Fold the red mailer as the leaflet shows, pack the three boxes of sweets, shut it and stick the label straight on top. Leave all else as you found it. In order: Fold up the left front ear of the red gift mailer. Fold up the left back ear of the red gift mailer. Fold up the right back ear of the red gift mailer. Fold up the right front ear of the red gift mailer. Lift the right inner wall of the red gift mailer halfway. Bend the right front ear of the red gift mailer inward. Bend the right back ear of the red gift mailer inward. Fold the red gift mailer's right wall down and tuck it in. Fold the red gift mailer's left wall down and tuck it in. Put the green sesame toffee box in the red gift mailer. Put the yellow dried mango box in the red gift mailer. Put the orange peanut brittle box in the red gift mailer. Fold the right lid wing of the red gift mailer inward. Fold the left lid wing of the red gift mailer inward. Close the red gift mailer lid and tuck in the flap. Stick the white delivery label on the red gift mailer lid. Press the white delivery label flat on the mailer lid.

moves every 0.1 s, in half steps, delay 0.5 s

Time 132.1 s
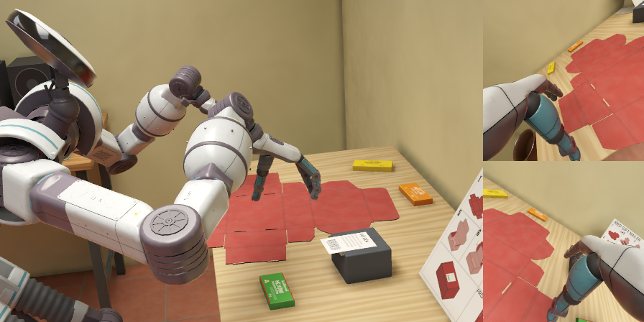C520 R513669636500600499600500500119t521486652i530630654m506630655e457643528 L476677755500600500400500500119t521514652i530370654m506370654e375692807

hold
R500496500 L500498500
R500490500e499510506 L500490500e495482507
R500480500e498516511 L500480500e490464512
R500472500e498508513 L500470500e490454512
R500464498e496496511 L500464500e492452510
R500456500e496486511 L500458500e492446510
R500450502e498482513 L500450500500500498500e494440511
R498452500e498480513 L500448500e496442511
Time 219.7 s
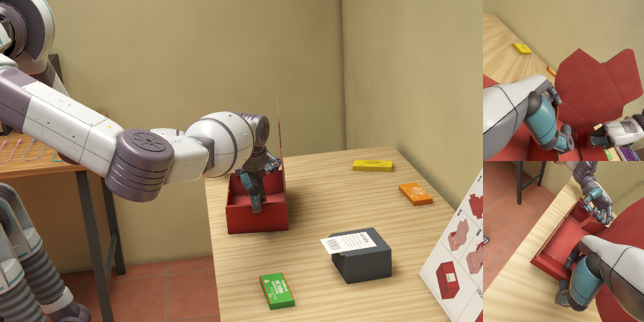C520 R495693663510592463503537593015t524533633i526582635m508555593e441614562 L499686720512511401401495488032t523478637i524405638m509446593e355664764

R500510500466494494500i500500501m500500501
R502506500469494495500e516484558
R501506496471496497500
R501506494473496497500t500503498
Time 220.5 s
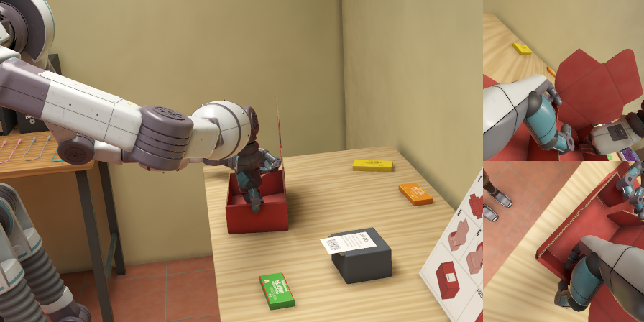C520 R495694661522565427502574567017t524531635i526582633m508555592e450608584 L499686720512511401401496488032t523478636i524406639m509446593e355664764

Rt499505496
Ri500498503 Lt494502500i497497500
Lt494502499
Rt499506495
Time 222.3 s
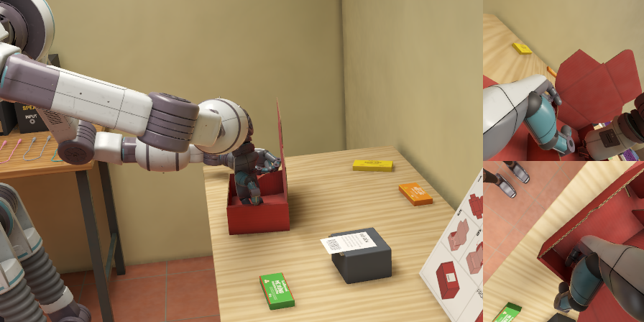C520 R496691660529538412502592540026t523527630i524592637m508555592e452605600 L499686720512511401401495488035t524481635i524406638m509446593e355664764

R501524492t500503500i501495500e488528500 Lt493503500
R503526491t500502500i500495500e488528502
R503528491492498501500t500499500i500501500e487528504 Lt492503500
R502528489t501504498i501498498m500500499e487526506 Lt492503500
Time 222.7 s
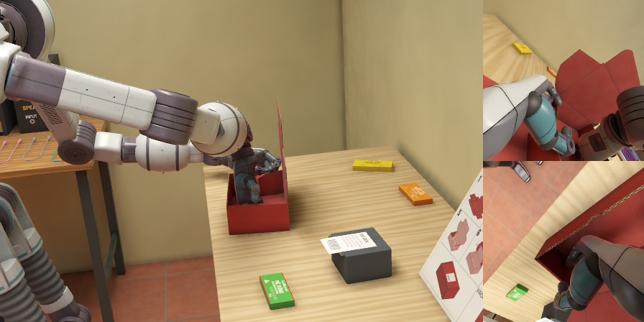C520 R496690662532516407501599517023t524529633i525590636m508555592e450608616 L499686720512511401401495488037t524483636i524406638m509446593e355664764

R504526487t501511496i501495497m500500496e491520506 Lt492504500i497498501
Rt501513495i501495497 Li498498501
Rt501511495i500498499m500500496 Lt492502499i498499501
Rt502510496i500501501m500500496 Lt492502499
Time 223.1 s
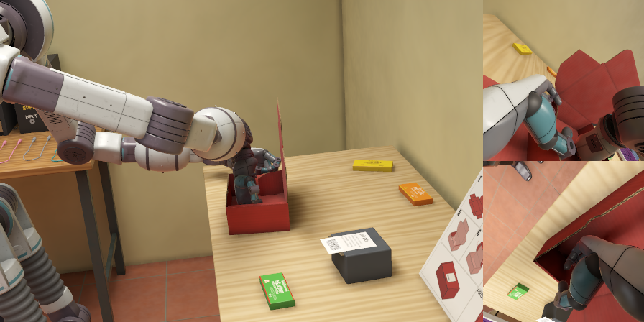C520 R496691663532516406501599517017t524530634i526580635m508555592e447613616 L499686720512511401401495488039t524485636i524405638m509446593e355664764

Rt501507496i499504502m500500496 Lt492502499i498499500
Rt501505496i499506502m500500496 Lt492503499
R506520487500500500500t501503498i499506502
R507504493508500501500i499507502m500500501e500508476 Li498499500
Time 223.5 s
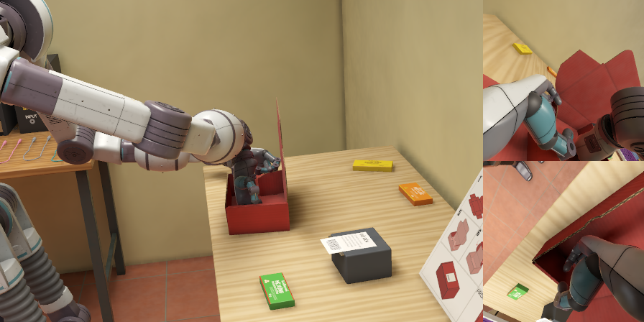C520 R495692663532515406501599516014t523529635i527573631m508555589e446615617 L499686721512511401401495488042t525487637i524404639m509446593e355664764

R506488501516500499500t501504498i499508502m500500506e504504463 Lt491502500
R507478507522502500500t501500499i498510502m500500509e509494458 Lt492502499
R506474511527504501500t501497499i499508501 Lt491502499
R502478514527506501500m500500504 Lt492502499
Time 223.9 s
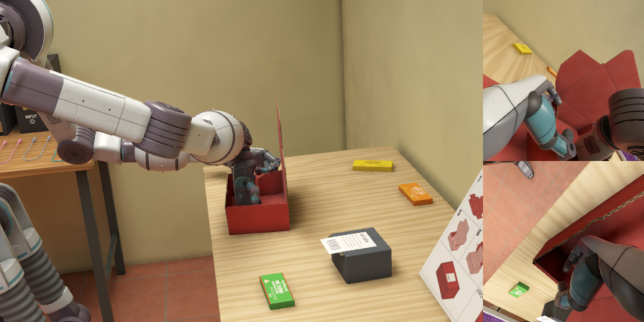C520 R495692663532513406501599514013t523530635i527572632m508555584e446615617 L499686721511511401401495488043t525488636i524405639m509446593e355664764

R501482516527506501500
R502482514529504501500
R504482511529504501500t500498500i500502500
R502484512531506505500t499497500i499503500 Lt494501499i497496500
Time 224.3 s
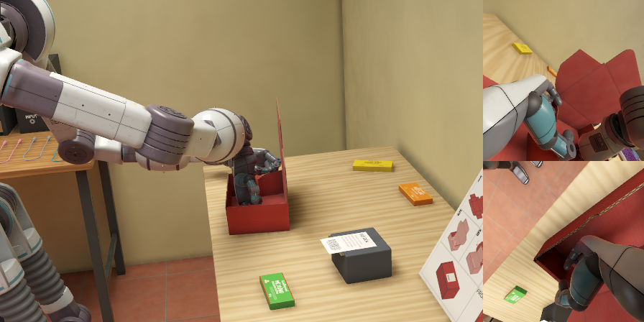C520 R496690663532523408501597524014t524533633i526581634m508554589e447616610 L499686720511511401401495488043t524489636i524407638m509446593e355664764

R500482512534508506500 Lt494502500
R502480512534508506500 Lt495501500
R502482512534508508500i500501500 Lt495502500
R502484514534506508500 Lt496502500i497496501
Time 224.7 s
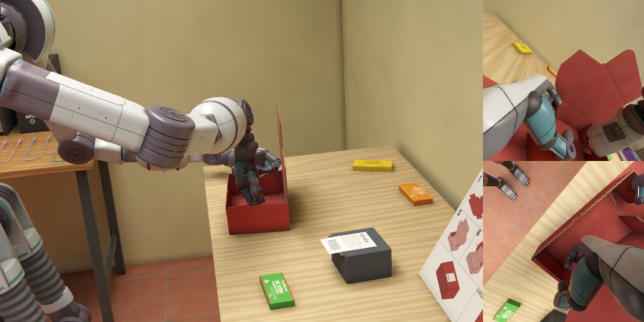C520 R496685667528542414502590544021t524530633i525587635m508554593e448614601 L499686720511511401401495488043t524490636i524407638m509446593e355664764

R502486514536506506500t501500500
R502492512536506508500 Lt497502500i497495501
R502494510534506508500e483518458
R502498512534504508500e481518461 Lt498502500
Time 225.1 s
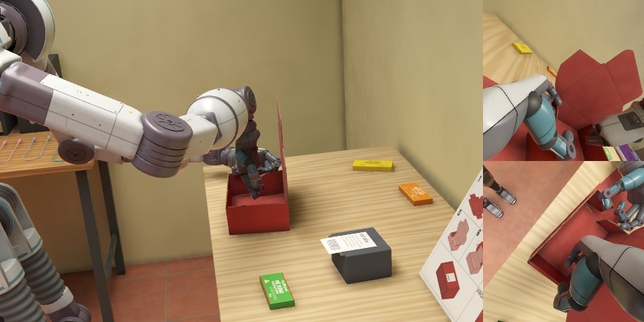C520 R496681670523563425502576565025t524527633i525590635m508554593e447615592 L499686720511511401401495488044t524490636i524406638m509446593e355664764

R502500512534504510500 Lt497502500
R502502512536502510500 Lt498502500
R504504510536502510500
R504504511534504510500
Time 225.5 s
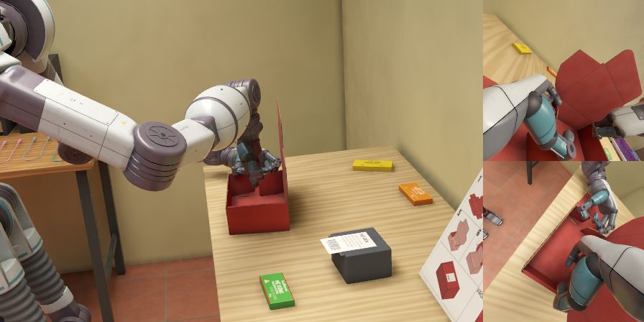C520 R496677674516581444502557582025t524527633i525590635m508554593e444619582 L499686720511511401401495488044t525490637i524406638m509446593e355664764

R504506511534504510500
R502506512536502508500 Lt498502500
R502506510534502508500
R503506506521502506500
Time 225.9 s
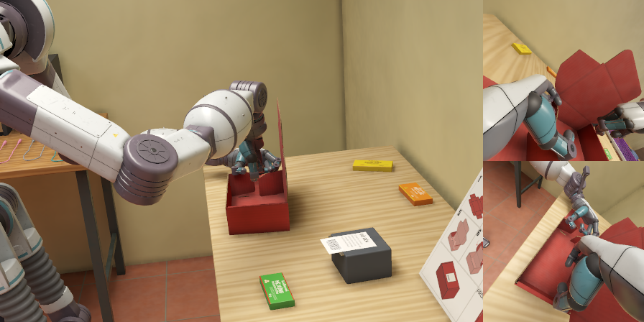C520 R495676677510594466502534594025t524527633i525590635m508554593e439623575 L499686720511511401401496488044t526490637i524406638m509446593e355664763

Li497495501
hold
hold
hold
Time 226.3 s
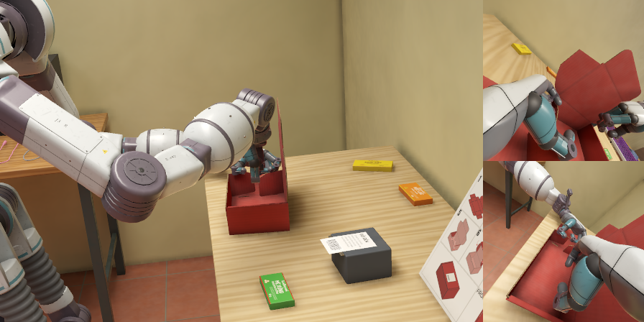C520 R495676681503600491502509600025t524527633i525590635m508554593e433631570 L499686720511511401401496488044t527490637i524406638m509446593e355664763

hold
Lt498502500
Lt497502500
Lt498502500
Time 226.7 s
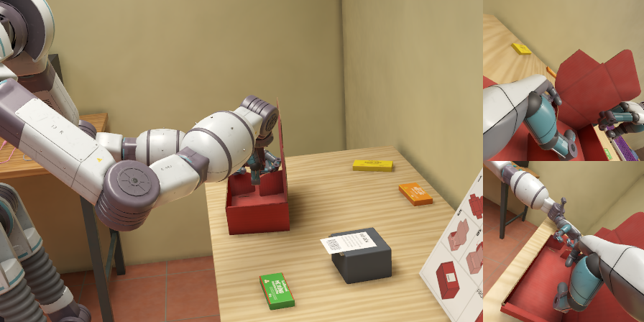C520 R495677682500600501503499600025t524527633i525590635m508554593e430633568 L499686720511511401401496488044t527490637i524406638m509446593e355665763

Lt497502500
R502508502
R503540504 L499516492
R503576506 L497510484t497492496i499499498
R503594506 L497478492500500500500t496487499i500501500
R505590505500498498500 L495444505502504498500t497484498i501506499m500500497
R503586506 L495440517508512488500t499485498i501510498m500501496
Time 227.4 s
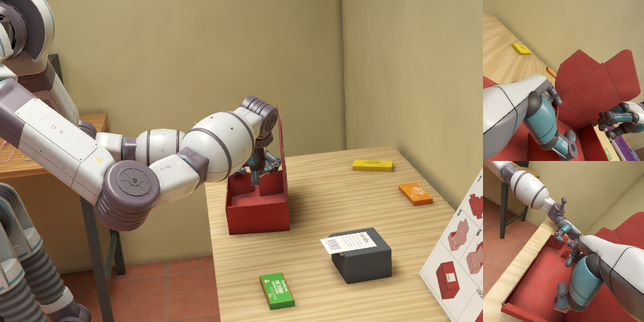C520 R495677682500600501503499600025t524527633i525590635m508554593e430633568 L499686720511511401401497488045t527491638i524406638m509446593e355665763

R501584504 L494470521515520483500
R498568502e490516514 L494492523517522481500t500503499i500497498m500500503
R500540502 L494496525519524480500t500505499i499495499
R500524500 L493496530521524480500
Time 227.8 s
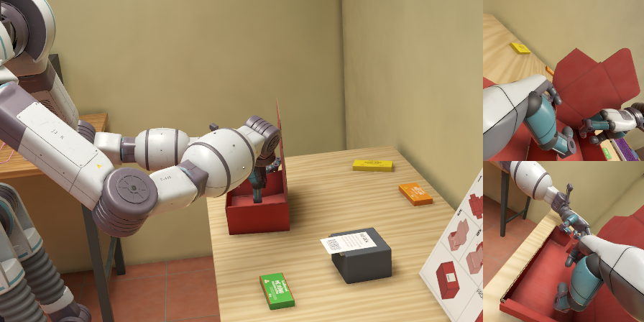C520 R496693683499600501503499600025t524527633i525590635m508554593e427638571 L499683719511511401401496488036t524481636i524405638m509446593e354665764

R497528496 L491498530519524480500
R497530496t499499501i499501502 L491502530519524480500
L495500529521524480500
Rt499499502 L497500529521524480500
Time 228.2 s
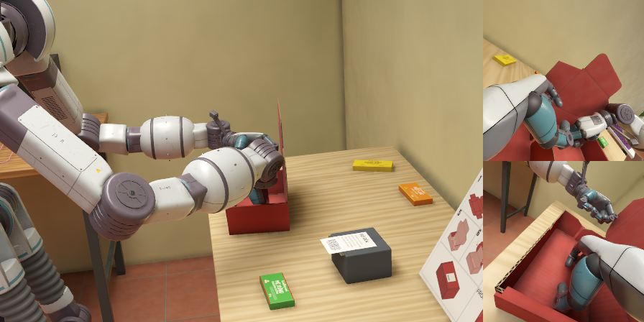C520 R496707684500600501502499600025t524527633i525590634m508554593e425642576 L497676724500522402401510502024t524473634i525411635m509446591e358661769

Ri499501503 L497498529519524480500
Rt499499503 L499496529519524480500
Ri499502504 L499498527521524480500
L500502526521524482500
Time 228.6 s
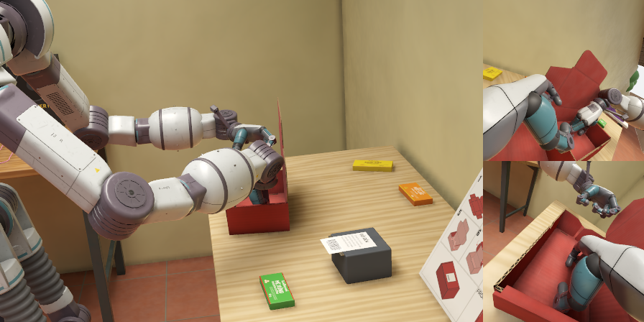C520 R497708684501600501502499600025t524527632i525590633m508554593e424642576 L494675730488537408405524522028t524476633i524408635m509446593e365656773

L502502526521524482500t500498500i500502500
Ri499503504 L506504525521524480500m500500499
L506506523519524480500i500501500m500500499
Rt499499503i499504504 L508508525519524480500m500499500
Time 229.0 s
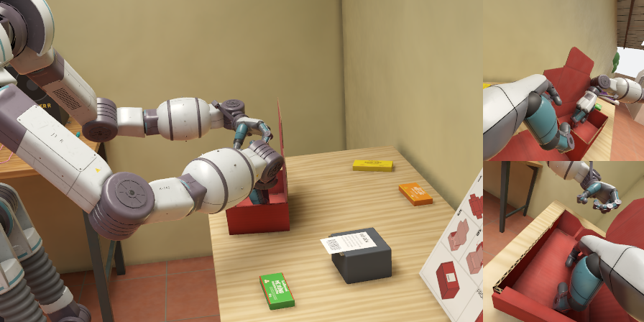C520 R497707684501600501502499600025t524526632i525589634m508554593e425642576 L493675737480552417415533542028t524476633i524408635m509446593e372651777

L508510525521524480500m500500501e531472515
L510514523521522480500e529472513
Ri499505504 L512516522521522480500
L512516522521524480500
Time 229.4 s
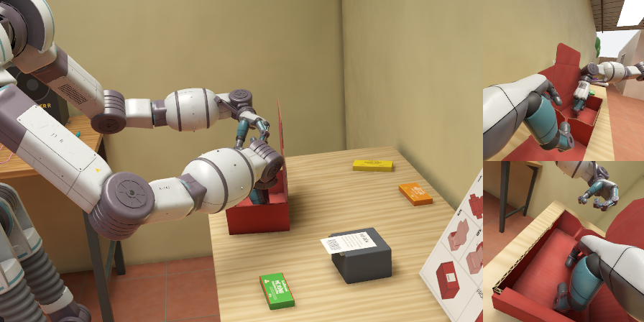C520 R497707684501600501502499600025t524526633i525589634m508554593e425642576 L492677742475568430430537561026t524474633i525410635m509446593e379646780

Rt499498502 L512516520519524480500
Ri499506504 L512516520519522480500
L510518523521522480500
L510516523521524480500
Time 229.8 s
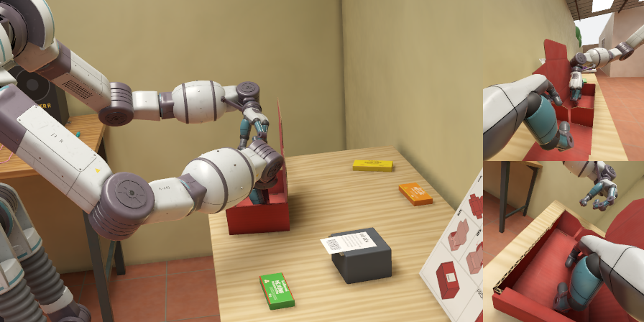C520 R497707684501600501502499600025t524527633i525589635m508554593e425643576 L493680748476580446448537577026t524473633i525410635m509446593e386641782

L510518521521524480500
Ri499507504 L512520520521522480500
L509520519521522480500
L507524517519522480500
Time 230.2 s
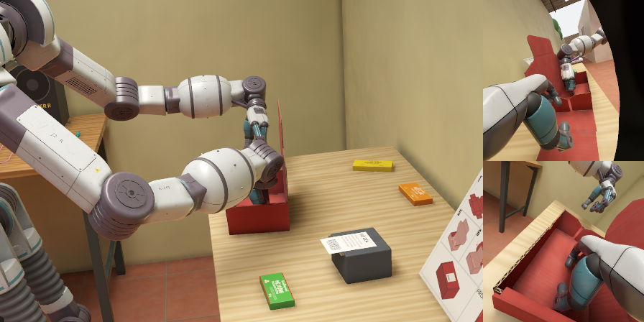C520 R497707684501600501502499600025t524527633i525589635m508554593e425642576 L495684753482591462467531589026t524473633i525410635m509446593e391637783

Ri498508504 L507534517517520483500
Rt499497502 L505562517510512490500
L507586515
L505572507
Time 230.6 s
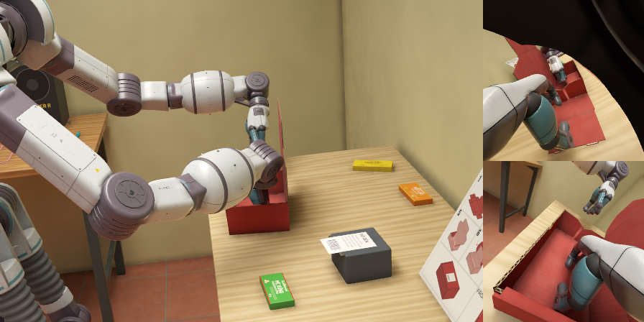C520 R497707684501600501502499600025t524527633i525589635m508554593e424642576 L497688759492597479488520597026t524473633i525410635m509446593e394634784

Ri498508504 L506540499
Ri498509504 L504524497502500500500
L501524496
L504516497
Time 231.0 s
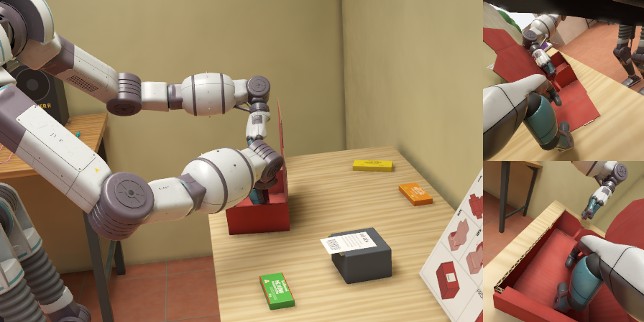C520 R497707684501600502502498600025t524527633i525589635m508554593e424642576 L498698763500599489501511599026t524473633i525410635m509446593e394634784

R498532498t499496502
Ri498509504
L502510500
Lt499501501
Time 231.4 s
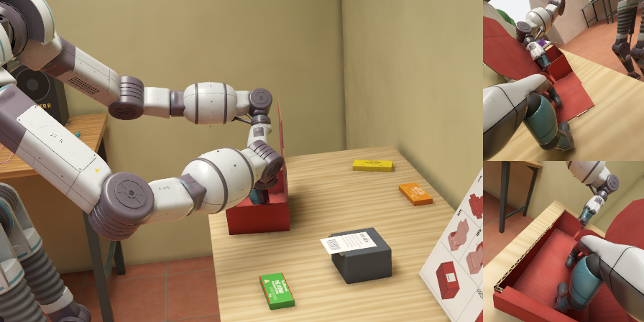C520 R497707684501600502502498600025t524527633i525589635m508554593e424642576 L498706763500599489501511599026t524473633i525410635m509446593e396636780

Ri498510504
Rt499495503
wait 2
L505508495
Ri498511505 L505504491t499501502
L504504487
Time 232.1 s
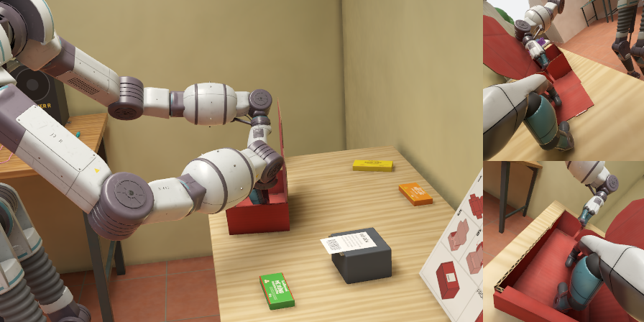C520 R496707684501600502502498600025t524527633i525590635m508554593e424642576 L498707763500599490501510599025t524473633i525410635m509446593e396636780

L504504487496500501500t500501501
L505500491484500501500
Rt499494503 L503494495474502500500
L504486497470500501500t500498499
L504480497474500500500
Rt499495502i498512504 L503476493t500496498
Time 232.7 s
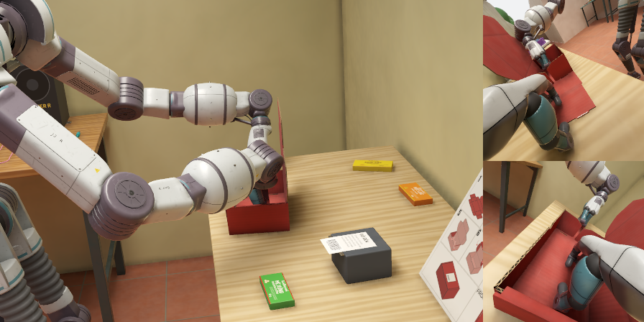C520 R496707684501600501502499600025t524527633i525589635m508554593e424642576 L498706761500599490501510599026t524474634i525410635m509446593e396637780

Ri499506503 L502474487494500501500
Rt500499500i500499500m500500498 L503472483t500495497
Rt500502500i500497500m500499496 L502472477t500494497
Ri500497500 L503472473
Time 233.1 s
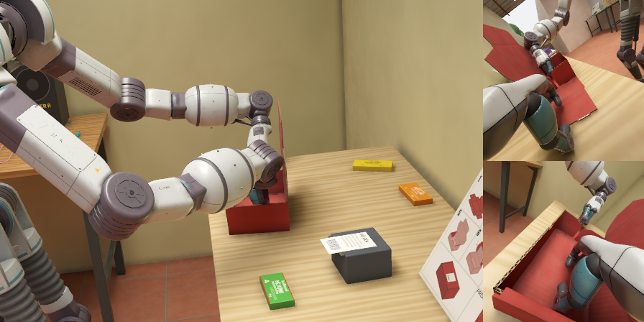C520 R496707684501600501502499600026t524526633i525590635m508554593e425642576 L498704760500597475501525597029t524477635i525410635m509446593e398637778

Rm500500496 L503472469e491500508
Rt500502500m500500496 L502474465t500496499
Rt500501501i500498501m500500496 L502478467
Rt500500501i500499501m500500496 L503478491502500502500t500497500
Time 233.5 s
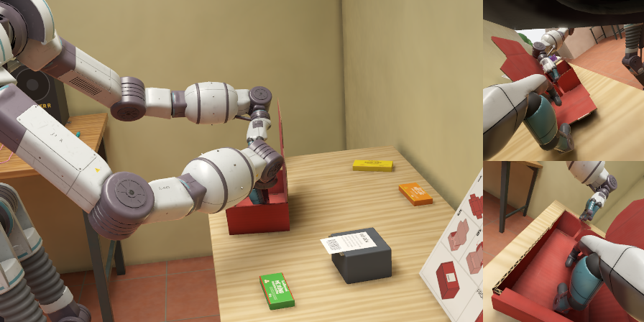C520 R496707685501600501502499600026t524525633i525589634m508554593e425642576 L498697759500595469501531595028t524476634i525410635m509446593e397636779

Rt500499501m500501497 L504480522506500501500t500498501
Ri500500502m500501500 L504510546512500500500t500499501
Rt500498502m500500502 L501544555514500502500t500500501
Rm500500503 L500540535t500502501
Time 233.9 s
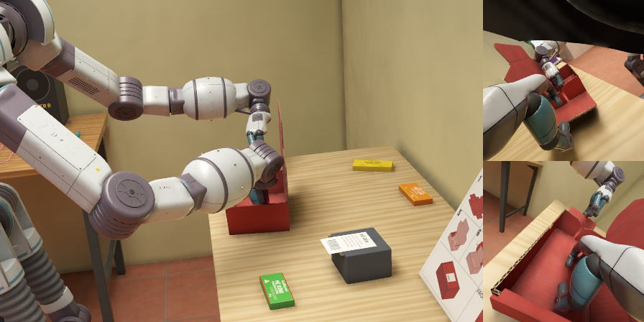C520 R497708685501600501502499600024t524527632i525589633m508554587e425642576 L498690753500595469501531595025t524473632i525410635m509446593e395636781

Rm500500503 L502516512504500501500t500503500
hold
hold
hold
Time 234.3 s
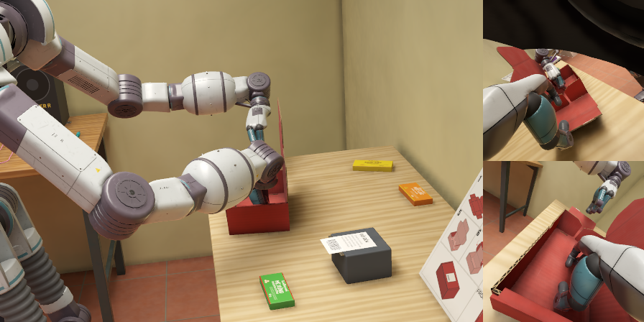C520 R497708685501600501502499600023t524528631i525588633m508555583e425642576 L498687757500597475501525597023t524471633i525410635m509446593e395634783

hold
hold
hold
hold
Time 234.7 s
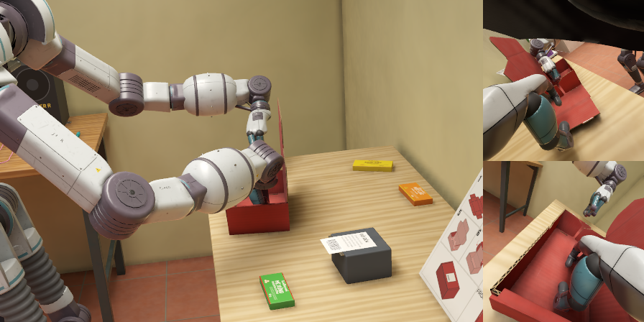C520 R497708685501600501502499600023t524528631i525588633m508554587e425642577 L498692762499598479501521598025t524473633i525410635m509446593e395634783

L504506499
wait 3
L503532506504500499500
L504560510506500499500
L502566502504500501500
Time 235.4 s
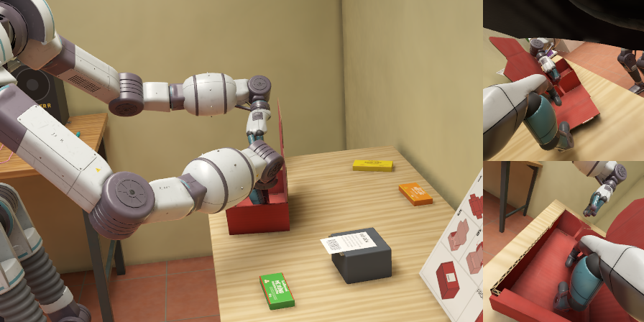C520 R497708685501600501502499600023t524528631i525588633m508555587e425642577 L498692762499598479501521598026t524474633i525410635m509446593e395634783

Rt500498502m500500501 L503552493
L502532475
L500512465502500500500
L502494463
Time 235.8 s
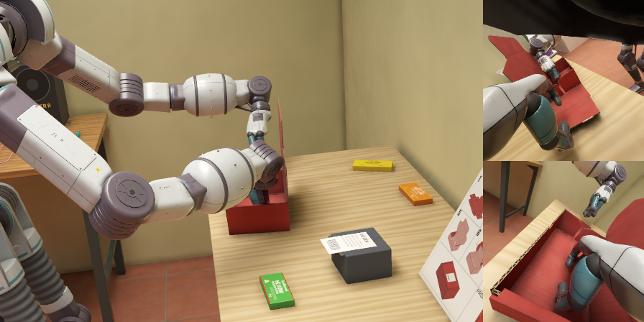C520 R497708685501600501502499600023t524528631i525588633m508555587e425642577 L498695762500598480501520598026t524474633i525410635m509446593e396634782

L503484469
L502476477502500500500
L501468482
L502460477502500502500t500500501
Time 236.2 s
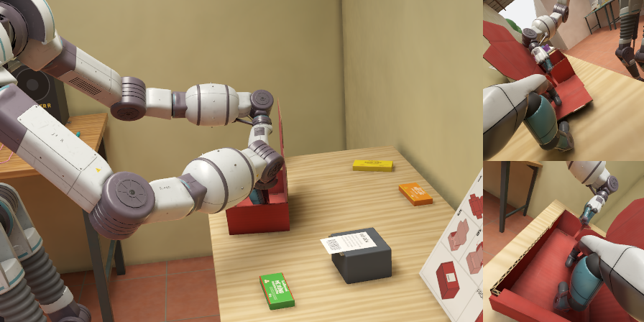C520 R497708685501600501502499600023t524528631i525588633m508554588e425642577 L498705760499598482501518598026t524474633i525410635m509446593e397637778

L503458471e494492513
L502458467
L502458465498500500500
L503454457
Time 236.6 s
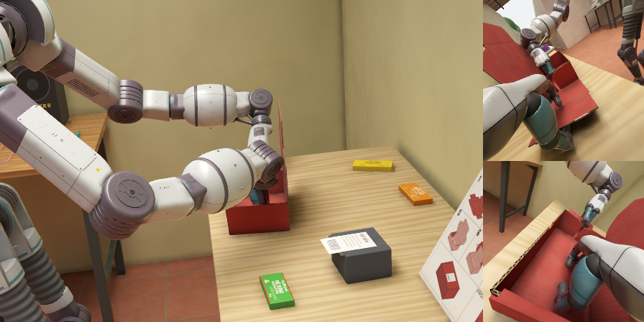C520 R497708685501600501502499600023t524527631i525588633m508554588e425642577 L498702753500599483501517599026t524474633i525410635m509446593e395638779

L503452447t500499499
L504456438
L503460435
L505462432
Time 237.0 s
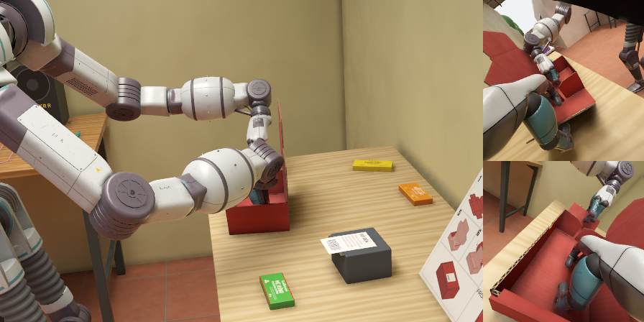C520 R497708685501600501502499600023t524527631i525588633m508554588e425643576 L498693748500599485501515599027t524474634i525410635m509446593e393637781

R497520492t500500502i500498502m500500501 L504460440496500501500i500502500
R498480490t500504501i500494501m500500499 L504456497488500500500i500505500
R500434486t501509499i502489498m500500497 L503452562480500499500i501505500
R502392486t501513497i502487496m500500496 L501464599478500500500i501505500
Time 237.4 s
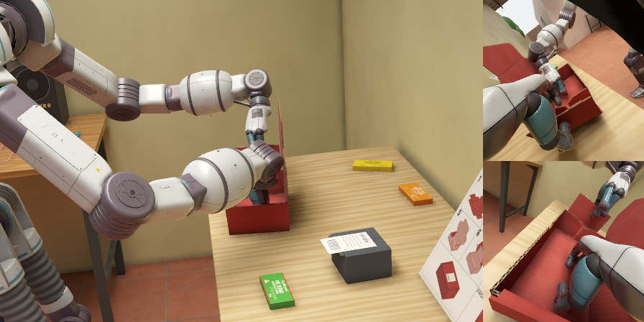C520 R497708685501600501502499600023t524527631i525588633m508554588e425643576 L498682737500599485501515599026t524474633i525410635m509446593e393637781

R497390484t501509498i501493498m500500496 L496488604484500501500t500495499i500502499m500500498
R492424475503500491500t499495502i498508503m500500507 L495518602t501490498i501506497m500501496
R493452471505502481500i498511504m500500508 L499534598500500502500t501485497i502510496
R491478471504502475500e474502442 L500542591504502501500t500501501i500499501m500500501
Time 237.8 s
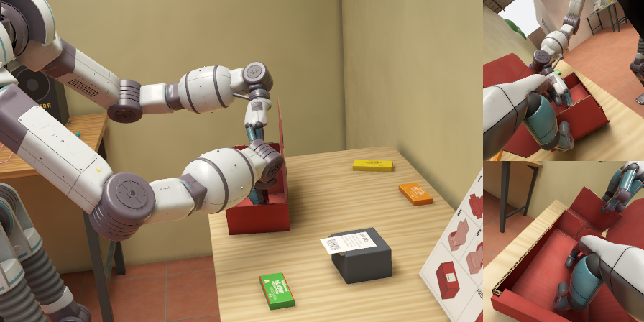C520 R496707684500600500502500600022t524528633i525586634m508554589e425643575 L498673727500598481501519598025t524474633i525412635m509446593e395638780

R495492485503502481500e482500465 L499528555t499505502i499497503
Rm500500501 L499512518t499505502i498494503m500499503
L498508502
Li500499500
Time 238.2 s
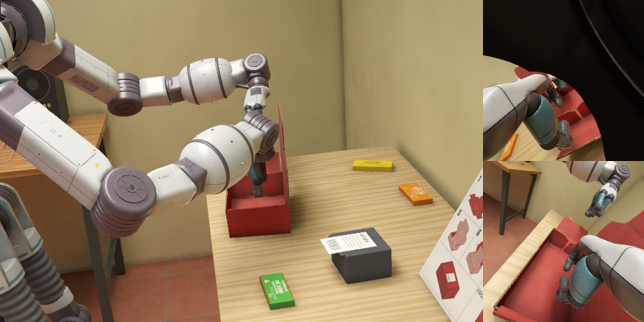C520 R496685680505600501502499600007t525538631i527577632m508554586e427637567 L498668748500595470501530595018t524469632i526417634m509446592e393633785

hold
R498502498
hold
R500500500500500500500 L500500502
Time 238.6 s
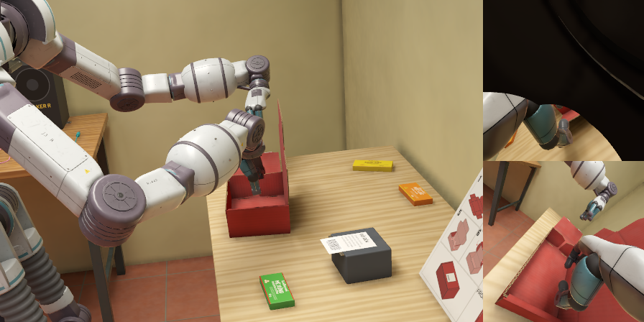C520 R496681676518598503503496600019t524531633i525586635m508554593e423637559 L499672760500596471502529596016t524468633i526417635m509446592e395630786

R497498496501500494500 L499508516
R492498491502500486500 L496520537502500500500
R487500484504502477500 L494538558504498501500
R488496478507504468500 L496550572504498501500
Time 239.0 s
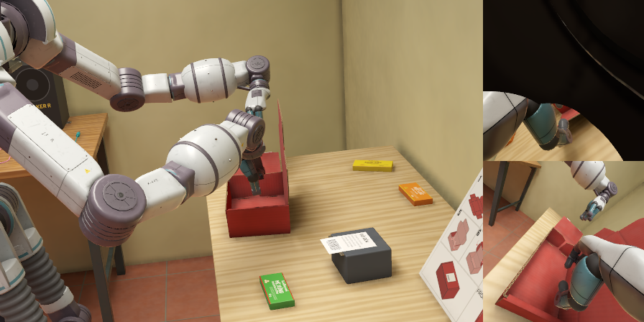C520 R496682676517598503503496600019t524531633i525586635m508554593e423637559 L499673761500596471502529596016t524467633i526417635m509445593e395630786

R489498473506504462500 L499540553
R491500473505504461500 L499518520
R491500473508504462500 L500504502
R489502471508504462500
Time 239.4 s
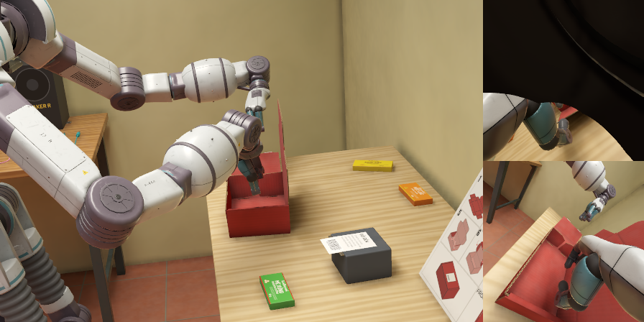C520 R495681675522597504503496600019t524531633i525586635m508554593e421637557 L499675764500596472502528596016t524467633i526416635m509445593e395630787

R489502471507504460500
R489504473507504460500
R491504473505504461500
R493504473505504461500
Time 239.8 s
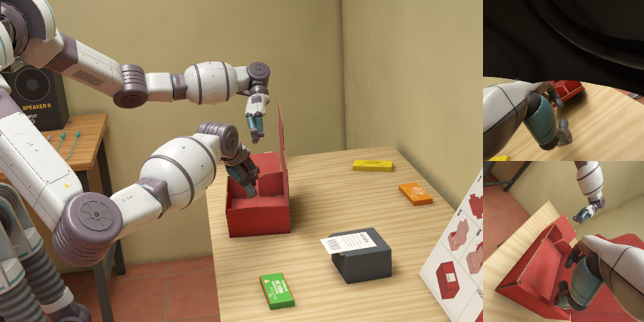C520 R494680671547588506504491599019t524531633i525586635m508554593e410642547 L498682775500596473501527596016t524467633i526416635m509445593e398628787

R495504483503502473500
hold
hold
hold
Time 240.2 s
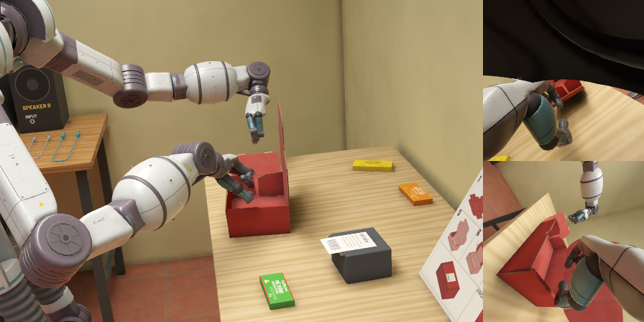C520 R493679665570571509503484599019t524531633i525586635m508554593e395649540 L498682775500596474501526596016t524467633i526416635m509445593e398628787

hold
hold
hold
hold
